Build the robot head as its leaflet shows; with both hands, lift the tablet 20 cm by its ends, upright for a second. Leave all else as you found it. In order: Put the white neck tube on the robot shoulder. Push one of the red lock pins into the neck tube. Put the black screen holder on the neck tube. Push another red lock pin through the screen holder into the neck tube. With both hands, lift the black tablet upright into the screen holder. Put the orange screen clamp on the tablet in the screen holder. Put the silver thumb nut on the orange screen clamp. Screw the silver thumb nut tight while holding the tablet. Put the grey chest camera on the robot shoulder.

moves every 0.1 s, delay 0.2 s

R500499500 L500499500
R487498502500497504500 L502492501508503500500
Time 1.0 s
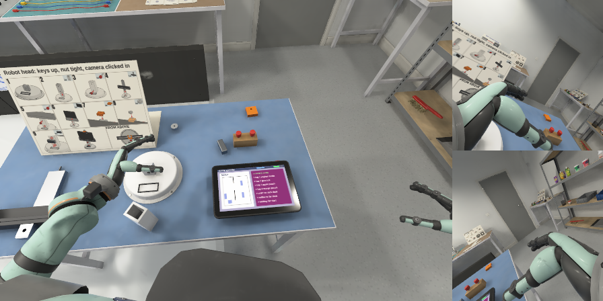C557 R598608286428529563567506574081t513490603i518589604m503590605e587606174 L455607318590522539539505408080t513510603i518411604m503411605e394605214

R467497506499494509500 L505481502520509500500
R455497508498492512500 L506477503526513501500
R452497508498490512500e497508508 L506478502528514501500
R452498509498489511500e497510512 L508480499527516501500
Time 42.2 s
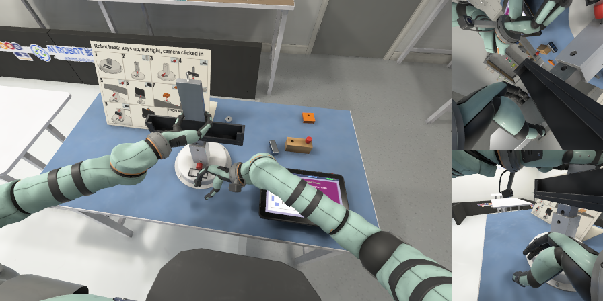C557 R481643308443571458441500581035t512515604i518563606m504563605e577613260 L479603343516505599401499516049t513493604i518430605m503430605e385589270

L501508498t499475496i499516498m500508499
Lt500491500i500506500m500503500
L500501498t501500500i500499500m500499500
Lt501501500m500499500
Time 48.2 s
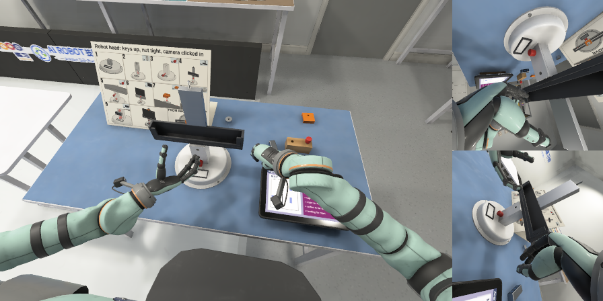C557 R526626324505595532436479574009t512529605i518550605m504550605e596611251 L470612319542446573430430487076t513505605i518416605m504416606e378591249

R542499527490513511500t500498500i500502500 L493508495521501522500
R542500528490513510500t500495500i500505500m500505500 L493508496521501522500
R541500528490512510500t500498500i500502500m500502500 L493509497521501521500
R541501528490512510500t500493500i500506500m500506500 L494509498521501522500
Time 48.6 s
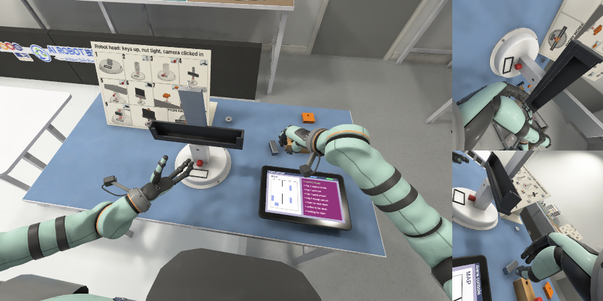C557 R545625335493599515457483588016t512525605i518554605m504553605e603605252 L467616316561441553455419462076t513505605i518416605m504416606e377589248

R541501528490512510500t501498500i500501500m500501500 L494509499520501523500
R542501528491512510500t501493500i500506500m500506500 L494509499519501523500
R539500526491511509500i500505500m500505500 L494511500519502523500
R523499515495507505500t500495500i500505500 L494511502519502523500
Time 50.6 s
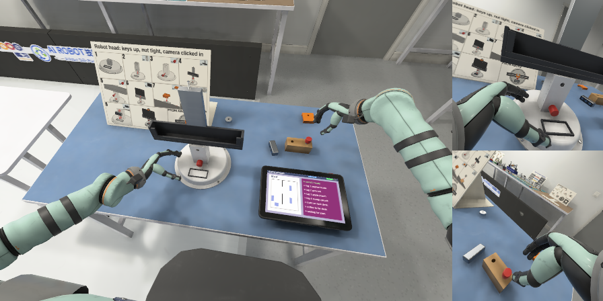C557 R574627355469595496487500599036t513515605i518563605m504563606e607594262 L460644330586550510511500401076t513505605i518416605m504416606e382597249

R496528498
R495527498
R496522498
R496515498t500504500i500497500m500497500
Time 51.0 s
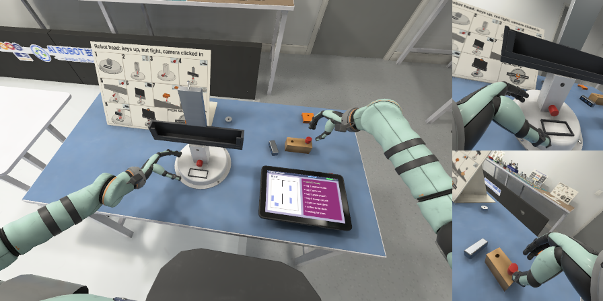C557 R572636355469595496487500599036t513515605i518564605m504563606e604598261 L460644330586550510511500401076t513505605i518416605m504416606e382597249

R498507498t500510500i500491500m500491500
Rt500513500i500488500m500488500
Rt500505500i500495500m500496500
Rt500506499i500496499m500498499
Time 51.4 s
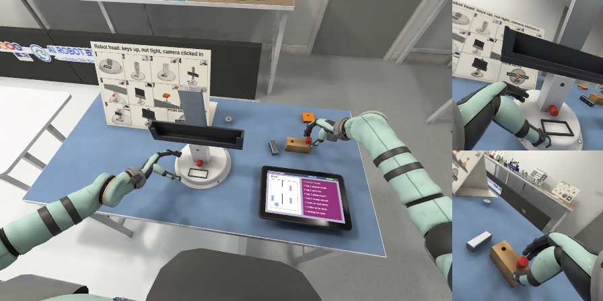C557 R571644354469595496487500599029t513519605i518560605m504560606e601600261 L460644330586550510511500401076t513505605i518416605m504416606e382597249

Rt501510497i499494498m500497499
R500496500t501514495i499491497m500495498
R500482500t501512496
R499467498i500490497
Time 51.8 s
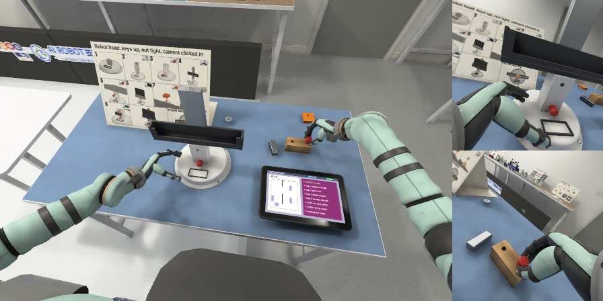C557 R570644354470595496487500599015t513526604i518554605m504554605e601601261 L460644330586550510511500401076t513505605i518416605m504416606e382597249

R493462493502498498500
R485465487505495495500e507498495
R473475479509492492500
R463485472511490489500 L500498499
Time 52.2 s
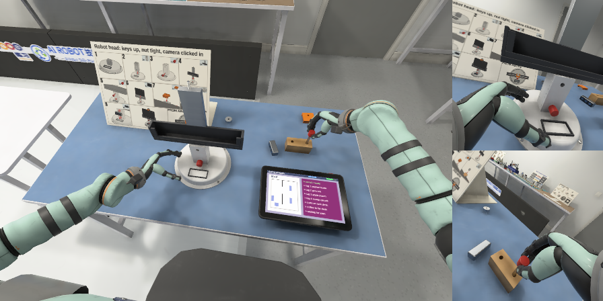C557 R568631352472596498485498599013t512527604i518554605m504552605e605598260 L460644330586550510511500401076t513505605i518416605m504416606e382597249

R459489468512489487500
R458490467513488487500
R458491467513488487500
R458492468513489487500
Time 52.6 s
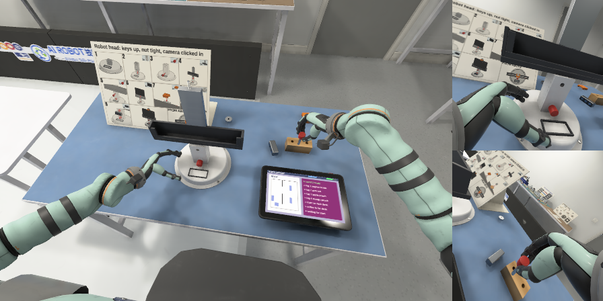C557 R555625343487599510471487595013t512527604i518554605m504552604e605601255 L460644330586550510511500401076t513505605i518416605m504416606e382597249

R458492469513488487500
R457493470513488486500
R457495472513488486500
R457496475514487486500t503511497m500497499
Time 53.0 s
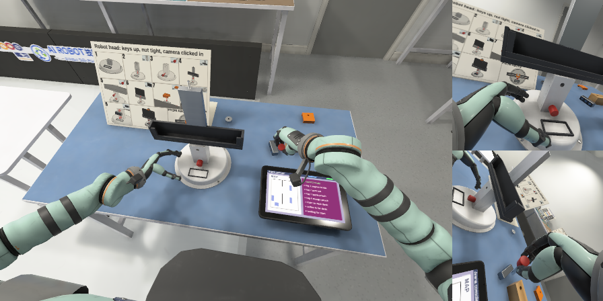C557 R534621328506594532448475582013t512527604i518554605m504552604e597609251 L460644330586550510511500401076t513505605i518416605m504416606e382597249

R457498478514487486500
R458500480514487485500
R459502483514487485500
R460504485514487486500
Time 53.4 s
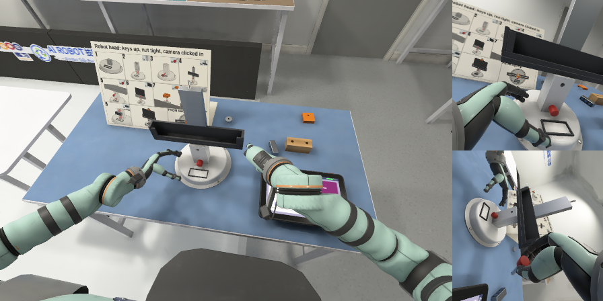C557 R515619318518582554428473564013t513527604i518554605m503552604e587614253 L460644330586550510511500401076t513505605i518416605m504416606e382597249

R461505488515487486500
R462507491515487486500e481494519
R463508493514487486500e480492521
R463508494514487486500e477492520
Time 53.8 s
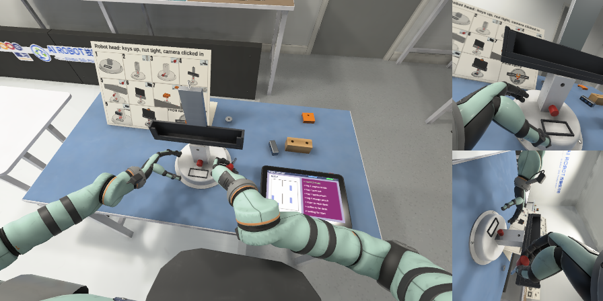C557 R499621314522565573414478546013t513527604i518554605m503552604e579614257 L460644330586550510511500401076t513505605i518416605m504416606e383597249

R463509495514487486500e476491519
R465511496513488486500e476490518
R476516500509491490500
R488520504505495495500
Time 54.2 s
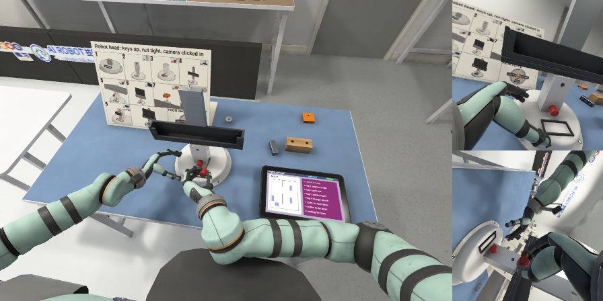C557 R482624312519541589403492524013t513527604i518554605m503552604e569611266 L460644330586550510511500401076t513505605i518416605m504416606e383597249

R497513503
R500503500500499500500
R501499499499499500500
hold
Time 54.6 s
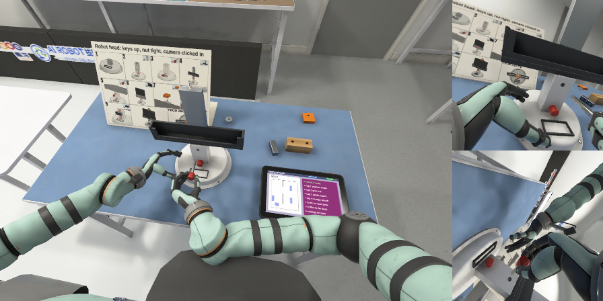C557 R474631313515530594401500516013t513527604i518554605m503552604e564610269 L460644330586550510511500401076t513505605i518416605m504416606e383597249

hold
R502498508504500499500
R503498516508499499500
R504498515506499500500
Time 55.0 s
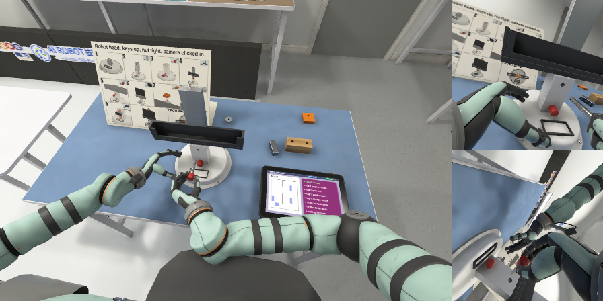C557 R474631313514531594401500515013t513527604i518554605m503552604e564609269 L460644330586550510511500401076t513505605i518416605m504416606e383597249

R503498512503500500500
R502498509
R502498507
R502499506e500494507
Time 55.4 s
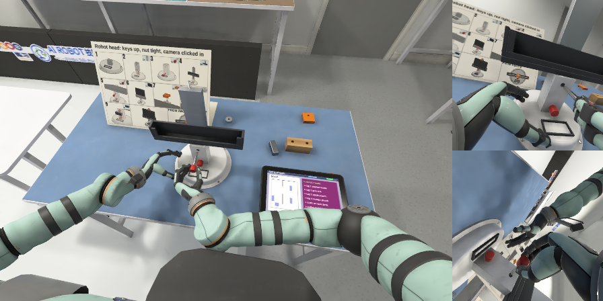C557 R475631319514523596401500514013t513527604i518554605m503552604e565607271 L460644330586550510511500401076t513505605i518416605m504416606e383597249

R502499506e500494506
hold
R501498500
hold
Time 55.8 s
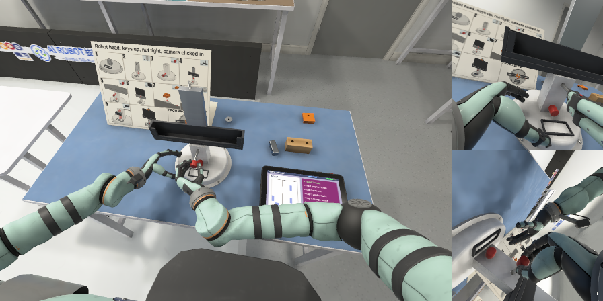C557 R476631323514523596401500514013t513527604i518554605m503552604e565605274 L460644330586550510511500401076t513505605i518416605m504416606e383597249

hold
hold
R502498506
R503498514
R504498518
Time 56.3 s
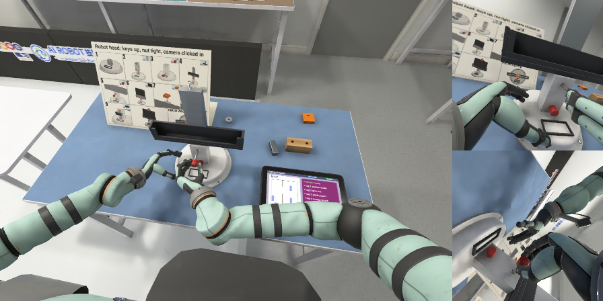C557 R476631324514523596401500514013t513527604i518554605m503552604e565605274 L460644330586550510511500401076t513505605i518416605m504416606e383597249

R504498519
R503499515
R502498510t500509497i499493498
R501498504t500503499i500498499m500499499
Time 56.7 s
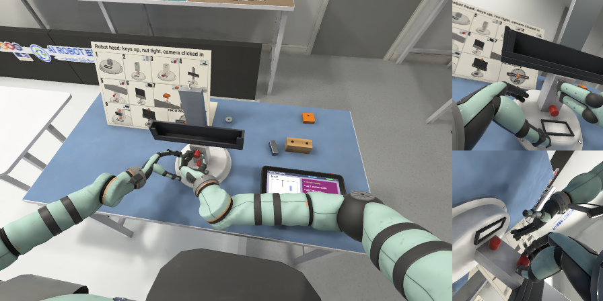C557 R477631332514523596401500514013t513527604i518554605m503552604e565602276 L460644330586550510511500401076t513505605i518416605m504416606e383597249

Rt500499500i500501500m500501500
R502499502i500502500m500502500
Rt500498500i500502500m500503501
Rt500497500i500503500m500504501
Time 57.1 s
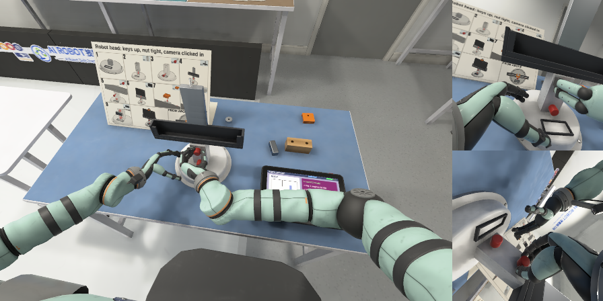C557 R477631334513523596401500514015t513526604i518554605m503552604e565601278 L460644330586550510511500401076t513505605i518416605m504416606e383597249

Rt500493500i500505500m500508501
Rt500489500i500506500m500512501
Rt500488500m500513502
Rt500489500m500512502
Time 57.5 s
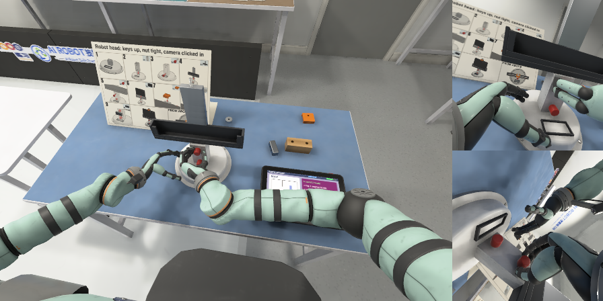C557 R477631334513523596401500514021t513523604i518559605m503555603e565601278 L460644330586550510511500401076t513505605i518416605m504416606e383597249

Rm500510502
Rt500500501
Rt500504500m500507502
Rt500504500
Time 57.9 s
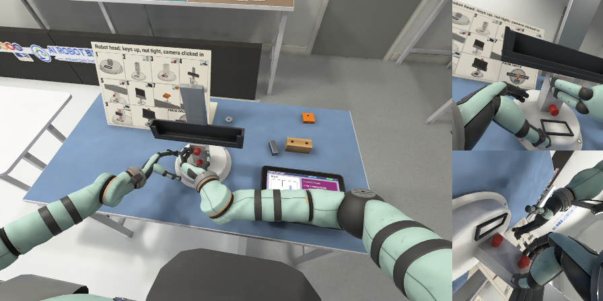C557 R477631334513523596401500514039t513512604i518562605m504564604e565601278 L460644330586550510511500401076t513505605i518416605m504416606e383597249

Rt500503500m500505503
R501499499 L501498496
R499499490 L500492479499500499500
R499497479501500499500t500499500i499501500e500506495 L501486464497501495500
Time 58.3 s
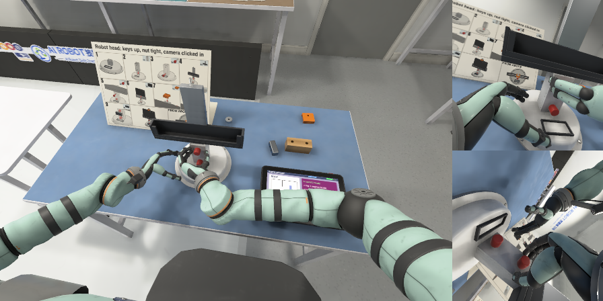C557 R477631333513523597401500514035t513516604i518562605m504565605e565601278 L460644329586550510511500401076t513505605i518416605m504416606e383597249

R503485469503499498500t500499500m500497499e508504496 L512479467493504487500
R511475467506497495500m500495498 L524475478489506479500
R528477476511494491500 L530475487485506475500
R543483485516491487500 L531476493483506475500
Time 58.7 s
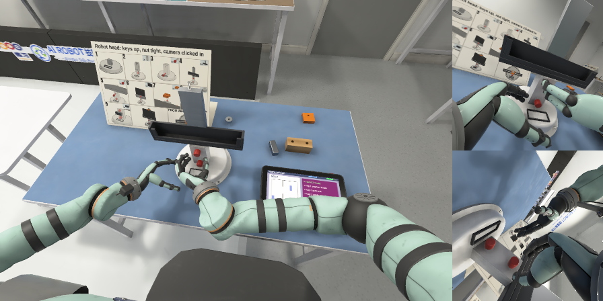C557 R478627324512519597401502512037t513515604i517563605m504567606e567603276 L464637317592538503507491401076t513505605i518416605m504416606e379593243

R549487489518490484500m500499500e550471508 L530476494481507477500
R550488489518489483500e549464507 L530477493479508479500
R550488488516489482500e549460503 L530479493477508482500
R551490488515489481500e546456499 L531482493475507485500
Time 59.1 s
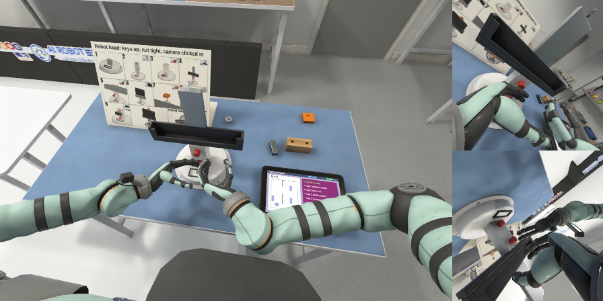C557 R495619316499495600402522500036t513515604i517563605m504564605e585595277 L477626313599501489490464407076t513505605i518416605m504416606e377584259

R552492489514489481500e543452495 L531486493473506489500
R552493490513489481500e540450491 L531490494472506494500
R553495490511489480500e536450486 L531496495471505500500
R553497490510490479500e532451482 L530502495471503505500t500498500i500502500m500502500
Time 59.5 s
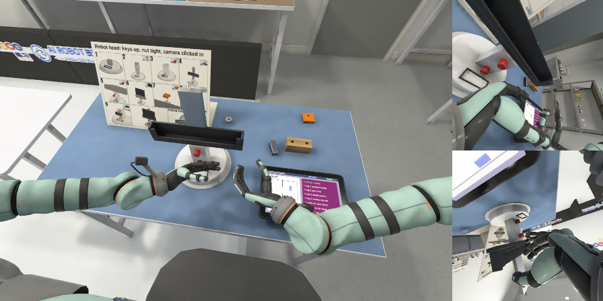C557 R517615311478477595413549492036t513515604i517563605m504564605e606576277 L491619311596475485472435429076t513505605i518416605m504416606e382581274

R552499490509491478500 L527507495472501510500t500493501i500504501
R551501489507491478500e528463467 L525510496474500514500t500498500i500501500e517527498
R551504489506492479500e529471457 L522513496477497518500t500496500i500504500m500505500e521526502
R551506489505493479500e525478454 L518516498479494521500t500495499i500505499m500507499e524519509
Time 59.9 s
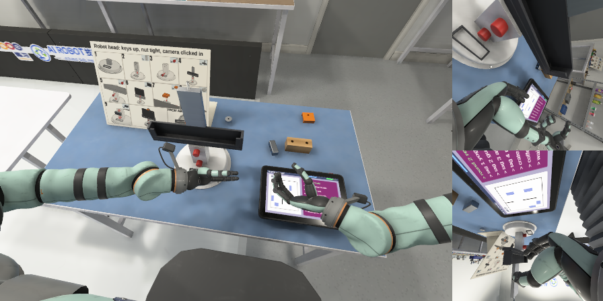C557 R542615306453476585439578488036t513515604i517563605m504564605e623551264 L505622309598481493480407470070t513501605i518419606m504418605e391588281

R550509489503493479500e520482454 L516517500481493523500t500490500i500510500m500512500
R549511490502494479500i500501500e515485457 L514516500484493523500t500489500i500510500m500512500
R548513490501495480500e510488462 L508510500491495515500t500498500i500501500m500501500
R548513490501496481500t500499500i500502500m500501500e506487471 Lt500487499i500507499m500503499
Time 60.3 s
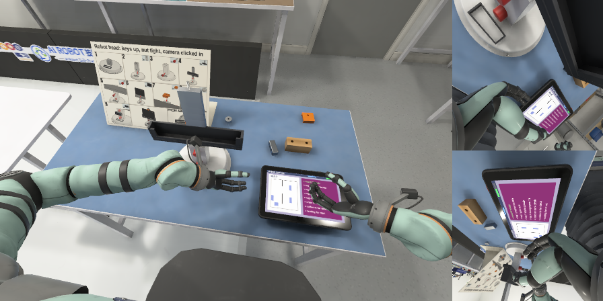C557 R560618302440487579464592488036t513515604i517563605m504564605e631544249 L512629309600509503509401496055t513494605i518426606m504427605e399593285

R546514489500497481500e503491478 Lt499500500i500501500m500503500
R545515489499498481500t500498500m500502500e501493484 Lt500497500i500504500
R545516490499499482500e501495487 Lt500493499i500506500m500503500
R541515491499499484500 Lt502477495i499516498m500506499
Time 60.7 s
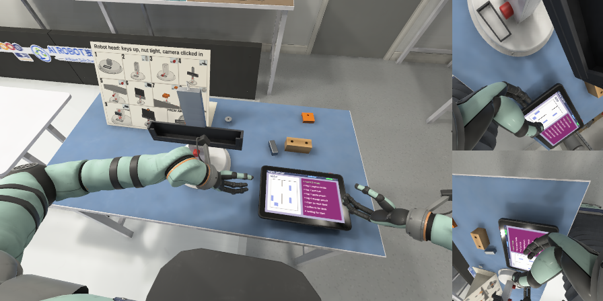C557 R581626297434505575493599487038t513514604i517565605m504564605e634539235 L513632309598518505518402501043t513487605i518431605m504432605e404594289

R524508494499499490500 Lt500499500i500502500m500501500
R507501497 Lt499507501i500497500
R500499499 Lt499513502
hold
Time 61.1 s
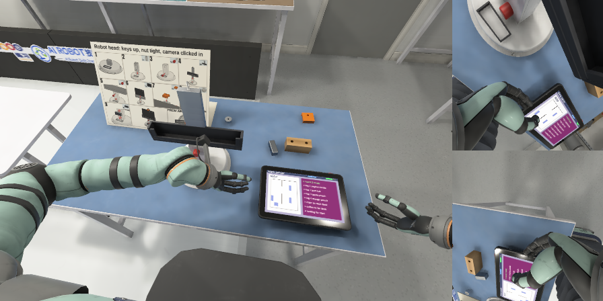C557 R595632294435519574512598486039t513513604i517565605m504566605e634537231 L513632309598518505518402501026t513477603i517440605m504436605e404594289

hold
hold
R498498500 L498499500
hold
R498498499
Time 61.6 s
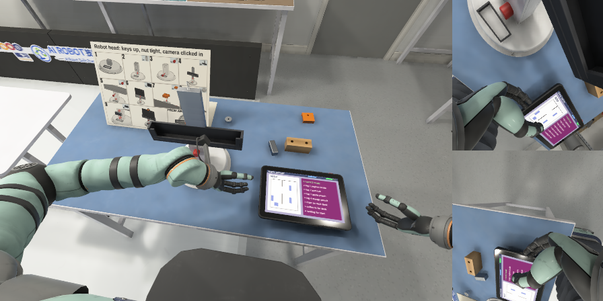C557 R596632294435519574512598486039t513513604i517565605m504566605e634537231 L513632309598518505518402501039t513487605i518435605m504435605e404594289

L499499499
hold
L499499499
R499496499 L499496499
R499489499501500500500e500494497 L499490499e501494496
R499481500e500486497 L499482499e502486493
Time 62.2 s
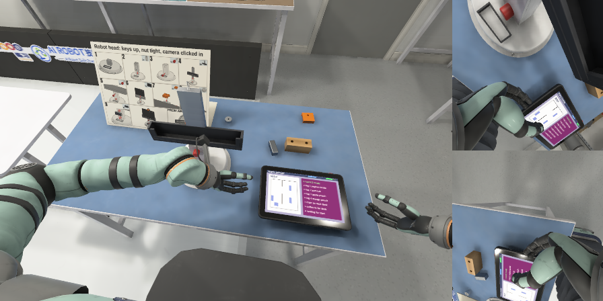C557 R595632294435519574512598486039t513513604i517565605m504566605e634537231 L512632309598518505518402501039t513487605i518435605m504435605e403593289

R499475499e499479498 L499475499e502479493
R499472498e498476499 L499472498e501477496
R500474499e498476500 L499475499e501478497
R499479500e499480501 L499479500e501480497
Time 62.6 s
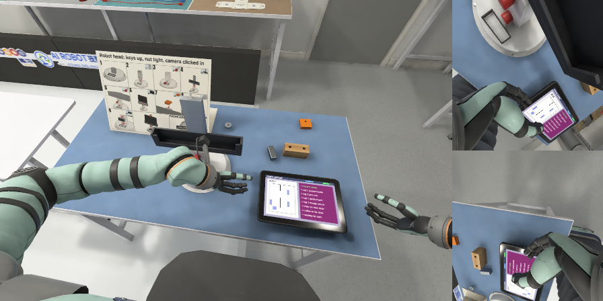C556 R596632297435518574512598487039t513513604i517565605m504566605e634538232 L513631312598518505518402501039t513487605i518435605m504435605e404595290

R499482500e499483502 L499482500e501481496
R499481500e499482502 L499482500e501480496
R499480499e499481503 L499481499e502480496
R499485499e499485504 L499486499e502482495
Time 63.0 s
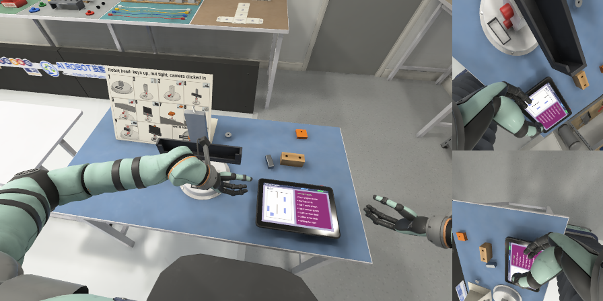C554 R596632301435518574512598487040t513513604i517565605m504566605e634538235 L513631316598518505518402501039t513487605i518435605m504435605e405595293

Re499493505 Le502490497
hold
hold
hold
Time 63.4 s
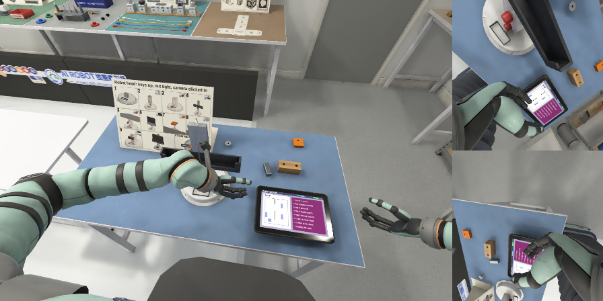C553 R597635304435518574512598487040t513513604i517565605m504566605e634540240 L514635319598518505518402501039t513487605i518435605m504435605e406596294

L499497499
R499500498 L499500498
R499517498 L499517498
R499538499 L499537499
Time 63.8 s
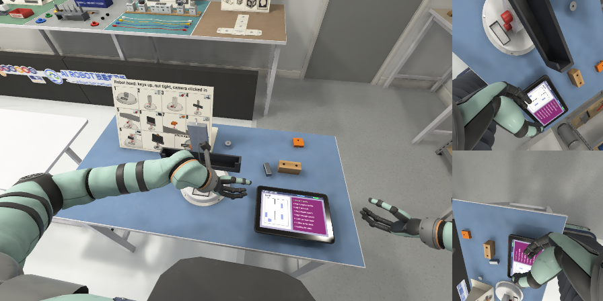C553 R597635303435518574512598486040t513513604i517565605m504566605e634540239 L514635319598518505518402501039t513487605i518435605m504435605e406596293

R499547499 L499546500
R499548499 L499548499
R499547500499501499500 L500548499
R497545502 L502545499500499500500
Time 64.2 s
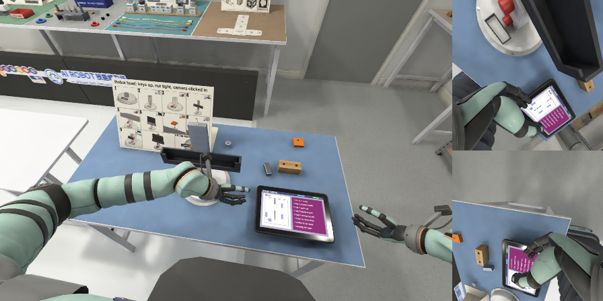C553 R597649303435518574512598487040t513513604i517565605m504566605e634552244 L514649319598518505518402501039t513487605i518435605m504435605e409602290

R491535507 L509535499
R487524513 L517524500
R491513510 L513513500
R496503504
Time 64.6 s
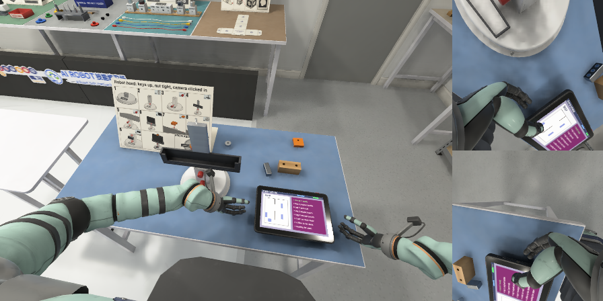C553 R595669305435518574512598486040t513513604i517565605m504566605e630569250 L516668319598518505517402501039t513487605i518435605m504435605e416609286

hold
hold
hold
hold
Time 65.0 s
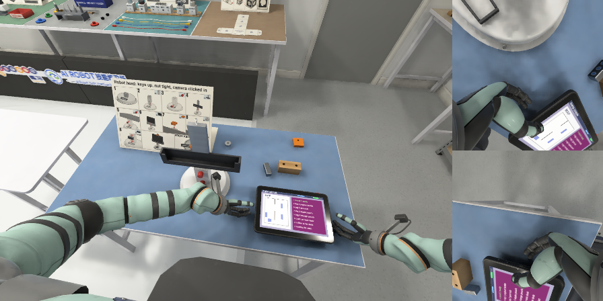C553 R592673308435519574512598486040t513513604i517565605m504566605e628573252 L520672319598518506518402501039t513487605i518435605m504435605e421611286

hold
L499498500
L499498500
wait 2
R492501507 L509502500
R485504514 L519504501
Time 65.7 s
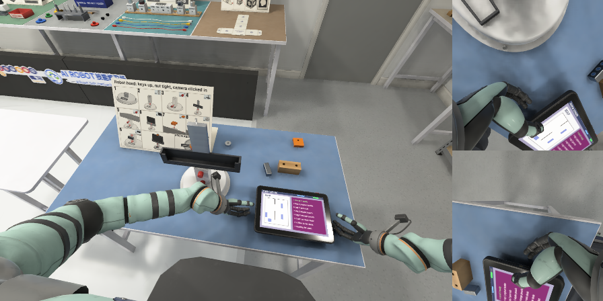C553 R592672308436519574512598486040t513513604i517565605m504566605e628573252 L519672319598518506518402501039t513487605i518435605m504435605e421611286

R485504515 L519504501
R487504513 L515504500
R491504509t500503500i500498500m500498500 L510503500t500496500i500502500m500501500
R495503506t500508500i500492500m499493500 Lt500490500i500508500m499507500
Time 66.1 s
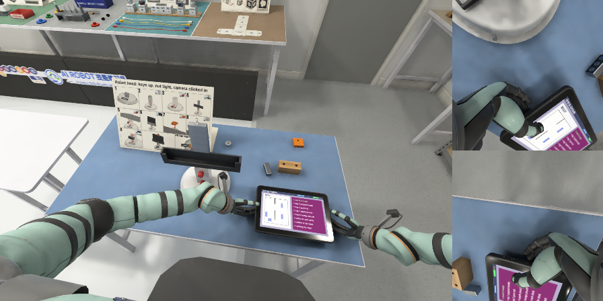C553 R589674313436520574513598485038t513513604i517565605m504562605e626575256 L526673320598519506519402501038t513487605i518435605m504438605e427612288

Rt500512500i500489500m499489500 Lt500487500i500512500m500511500
Rt500511500i500489500m500490500 Lt500488500i500512500m500511500
Rt500511500i500490500m500496500 L501499499t500490500i500511500m500505500
Rt500503500i500496500m500501500 Lt500496500i500505500m500499500
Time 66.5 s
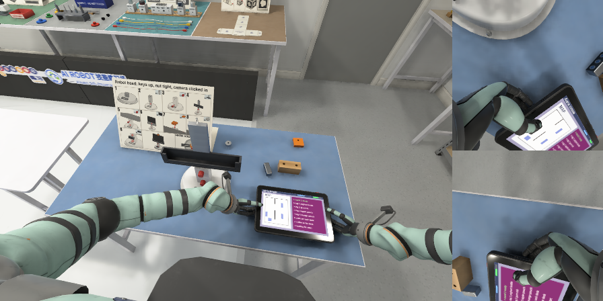C553 R587675314436520574513598484021t513522604i517557605m503553605e625577256 L528674320598519506519402502019t513477605i518443605m503446605e430612287

Rt500497500i500496500m500501500 Lt500496499i500502499m500502499
Rt500507497i500496498m500495498 Lt501488496i499507497m500507498
Rt501516494i500490496m500492497 Lt502481492i499513494m500510496
Rt502523491i500486494m501490496 Lt502479491i499515494m500511496
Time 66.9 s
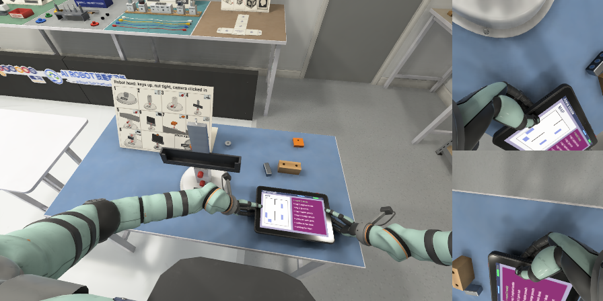C553 R587675314436519574512598485015t513525605i517552606m503553606e625577256 L528674319598518506518402501013t513473605i518448606m503447606e429613287

Rt502520492 Lt502479491i499516494m501511495
hold
Rt502519493
hold
Rt502519493
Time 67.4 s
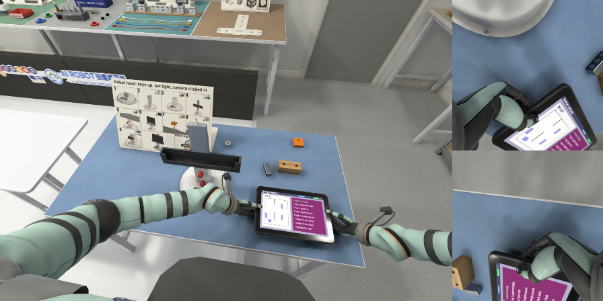C553 R586675314435519574512598486010t513528604i519551605m504551605e625577256 L528674319598518506518402501010t512471604i516449605m504448606e429613287

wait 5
R499483498 L498483497
R499467496 L498467496
R498456494501500500500 L497457495501500499500
R496452494502500500500 L495453495502500499500
R495456495503499500500 L495457495502501499500
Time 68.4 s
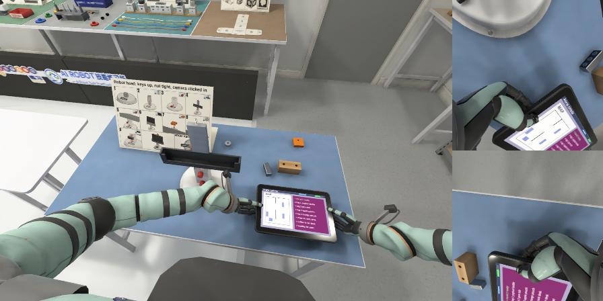C553 R586668313436519574512598485010t513528604i519551605m504551605e627572252 L528668318598518506518402501010t512471604i516449605m504448606e426611287

R495461496503499500500e507473492 L495462496502501499500
R495463496502500499500e503465505 L495464497
R494457496503500499500t504519493m500490496e502458504 L494459497502500499500
R494449495503500500500e502457496 L493451496503500499500
